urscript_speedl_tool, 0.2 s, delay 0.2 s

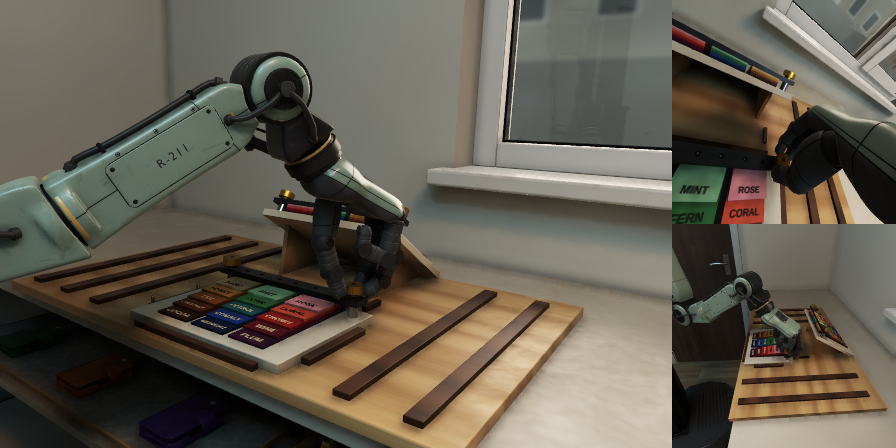R 26 207 662, -1 100 0, 87 1 50, 17, tips 20 38 148, 30 74 149, 8 75 149, -13 50 69. Camera 277, 0 20 98, 100 -3 0

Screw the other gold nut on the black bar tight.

speedl(in_tool([0.000, 0.000, 0.000, -0.02, -0.01, 1.39]), a=5)
rq_move(250)
set_thumb([0.000, 0.000, 0.000])
set_index([-0.001, -0.005, -0.001])
set_middle([0.000, 0.000, 0.000])
set_ring([0.000, 0.000, 0.000])
